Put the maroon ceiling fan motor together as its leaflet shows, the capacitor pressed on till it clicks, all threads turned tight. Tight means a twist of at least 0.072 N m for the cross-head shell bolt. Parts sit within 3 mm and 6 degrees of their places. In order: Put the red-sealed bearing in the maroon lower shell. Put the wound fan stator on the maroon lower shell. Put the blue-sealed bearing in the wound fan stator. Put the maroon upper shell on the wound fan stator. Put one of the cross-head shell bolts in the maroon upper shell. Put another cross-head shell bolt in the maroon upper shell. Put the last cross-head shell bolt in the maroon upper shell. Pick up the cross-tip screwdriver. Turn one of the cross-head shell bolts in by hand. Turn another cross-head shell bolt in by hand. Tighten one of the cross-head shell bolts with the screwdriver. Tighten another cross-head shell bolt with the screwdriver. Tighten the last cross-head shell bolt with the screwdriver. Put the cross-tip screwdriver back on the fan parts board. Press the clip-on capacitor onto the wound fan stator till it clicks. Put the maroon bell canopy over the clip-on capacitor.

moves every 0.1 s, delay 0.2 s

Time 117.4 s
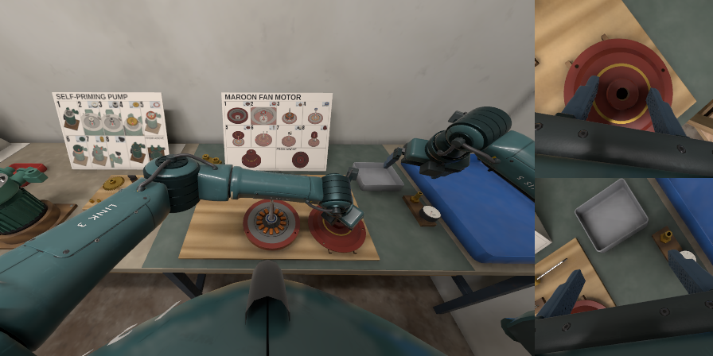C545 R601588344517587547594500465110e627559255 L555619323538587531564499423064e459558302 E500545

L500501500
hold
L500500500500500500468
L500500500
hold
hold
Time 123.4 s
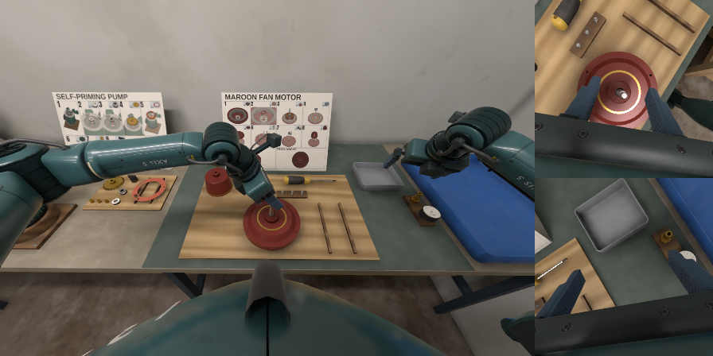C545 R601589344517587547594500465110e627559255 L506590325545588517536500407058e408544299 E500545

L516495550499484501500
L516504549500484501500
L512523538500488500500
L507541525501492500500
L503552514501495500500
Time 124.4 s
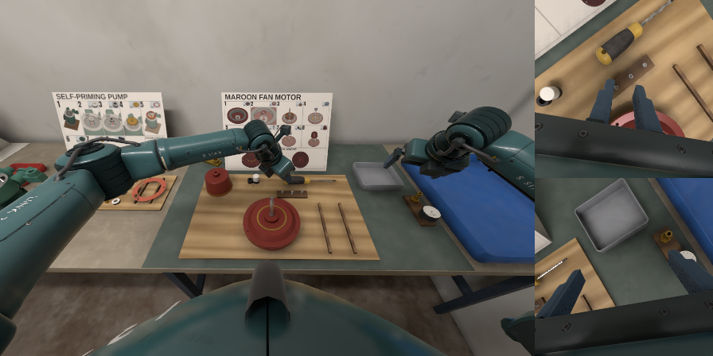C545 R601588344517587547594500465110e627559255 L515612354536589529564499423026e430557303 E500545

hold
hold
L499508502
L499516504
L499517503
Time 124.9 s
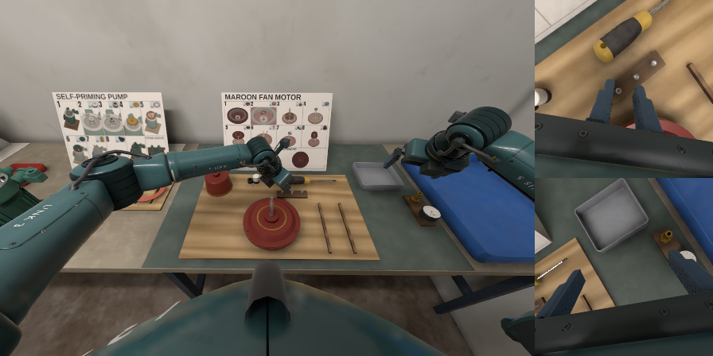C545 R601588344517587547594500465110e627559255 L515618355536589529565499424026e430559303 E500545

L500512501
L500507500
hold
hold
L500500500500500500474
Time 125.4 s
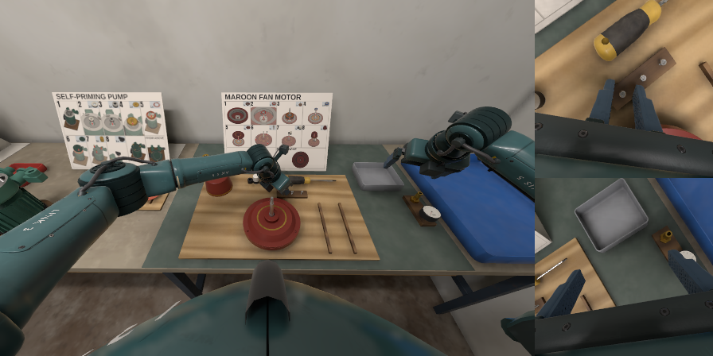C545 R601588344517587547594500465110e627559255 L515625356536589529564499424026e432561302 E500545

hold
hold
hold
hold
hold
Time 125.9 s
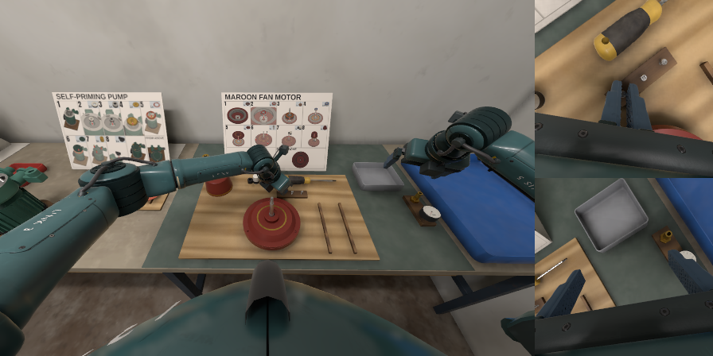C545 R601588344517587547594500465110e627559255 L515625356536589529564499424008e432561302 E500545

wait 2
L500494500e499493502
L500487500
L500482500
L499478498
L494467490500497500500
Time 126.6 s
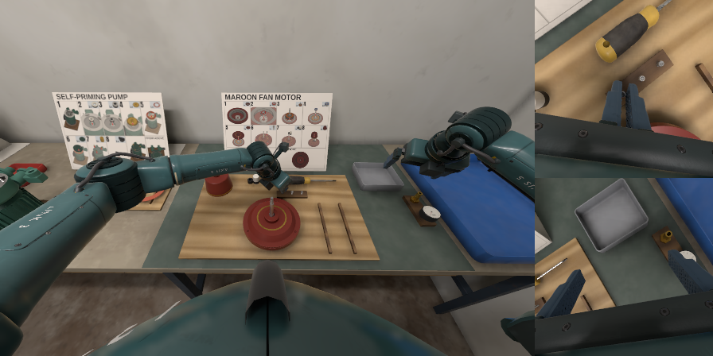C545 R601589344517587547594500465110e627559255 L515620356536589529565499424008e431558303 E500545

L488458480500495500500
L484454476500494500500
L482455474499493501500
L479465468499492501500
L475478462499490500500
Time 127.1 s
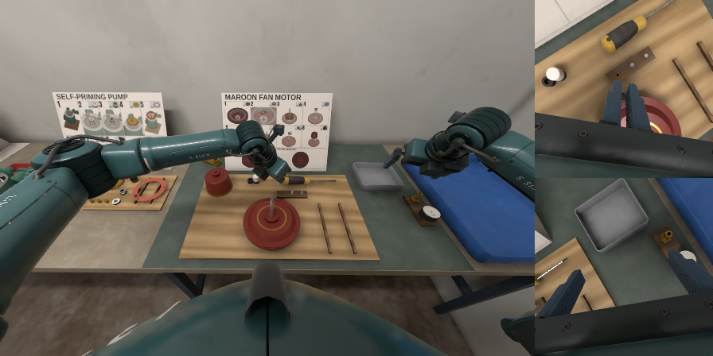C545 R601589344517587547594500465110e627559255 L509598346533589533571500430008e420548303 E500545

L472493458499489500500
L471507457500488500500
L474525462500489501500
L478538467499491501500e484518488
L481544471499492500500e486522487
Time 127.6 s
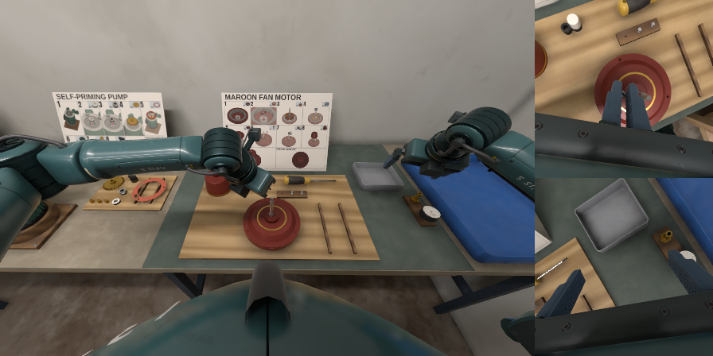C545 R601589344517587547594500465110e627559255 L494597325525588539584500445008e405548297 E500545

L483542474499493500500e488523487
L490527484
hold
hold
L500500500500500500500
